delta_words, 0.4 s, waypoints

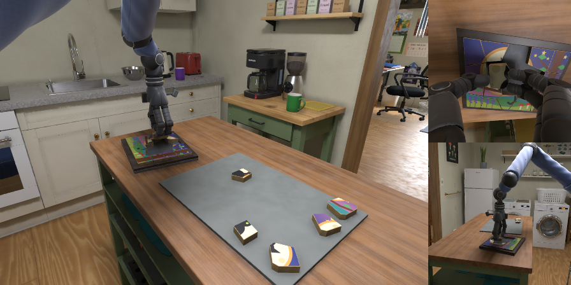R -201 347 899, 2 100 -2, 50 -3 -86, 31, tips 0 -29 159, 15 25 160, -15 25 160. Base. Camera 403, 0 39 92, 100 0 0

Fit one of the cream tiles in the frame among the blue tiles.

R left 1 down 5 away 1 ccw 1 close 4t500502499i500498499m500498500 B500500500
